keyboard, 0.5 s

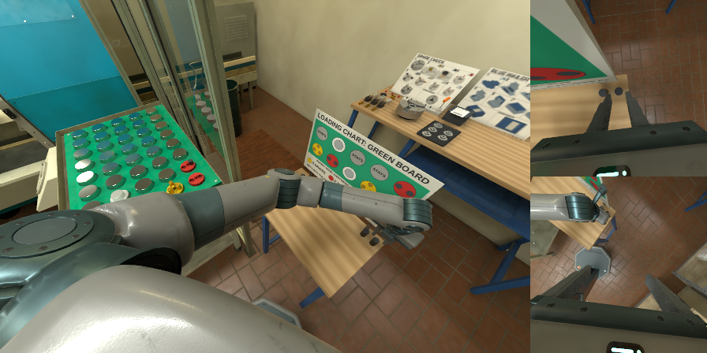R 441 279 24, 0 100 0, 91 0 -42, 128. L 427 670 267, 21 96 16, 60 0 -80, 33. Base. Head 25 50. Camera 763, 0 77 64, 100 0 0

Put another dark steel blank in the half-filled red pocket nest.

L> d6 f31 w4
